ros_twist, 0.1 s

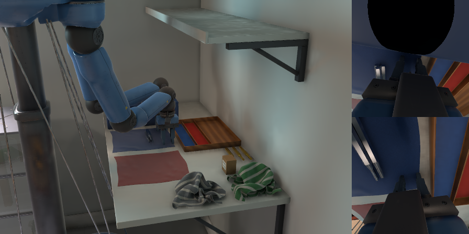R 426 112 13, 0 0 -100, 100 -7 0, 31. L 442 274 13, 0 0 -100, 100 -8 0, 32. Base. Camera 9 -1374 709, 28 90 -35, 95 -30 -1

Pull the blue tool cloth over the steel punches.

right_twist: {linear: {x: -0.009, y: -0.003, z: 0.000}, angular: {x: 0.00, y: 0.00, z: 0.00}}
right_gripper: {position: 0.023}
left_twist: {linear: {x: -0.009, y: -0.003, z: 0.000}, angular: {x: 0.00, y: 0.00, z: 0.00}}
left_gripper: {position: 0.022}
cmd_vel: {linear: {x: 0.000, y: 0.000}, angular: {z: 0.00}}
